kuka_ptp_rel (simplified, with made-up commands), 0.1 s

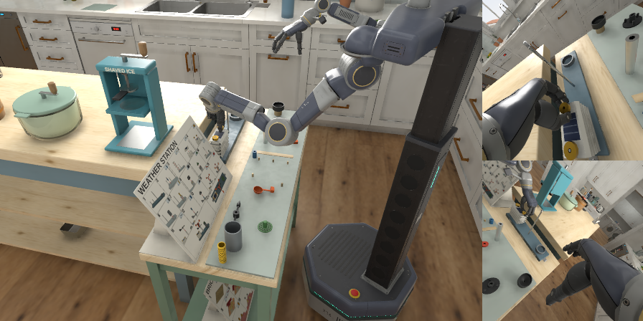R joints 41 74 -64 81 86 -68 -22, 585 -115 1117, 10 14 -99, 57 80 17, 96, tips 15 -12 123, 21 106 124, 4 106 125, -13 107 122, -28 104 102. L joints 44 50 -42 57 62 -77 -58, 589 319 918, -1 0 -100, -68 73 1, 17, tips 16 -31 124, 24 -63 126, 6 -62 125, -10 -42 57, -22 -42 51. Torso joints 657. Base. Camera -356 1167 1705, 56 -57 -61, -73 -69 -2

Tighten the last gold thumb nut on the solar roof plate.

R: PTP_REL {A1 0.03, A2 -0.01, A3 0.00, A4 0.05, A5 -0.01, A6 0.00, A7 0.02}
L: PTP_REL {A1 -0.23, A2 0.28, A3 -0.08, A4 -0.33, A5 -0.04, A6 -0.14, A7 -0.48}
L: GRIP(1.9)
L: SET_ring({ring_x 0.4, ring_y -1.9, ring_z -1.0})
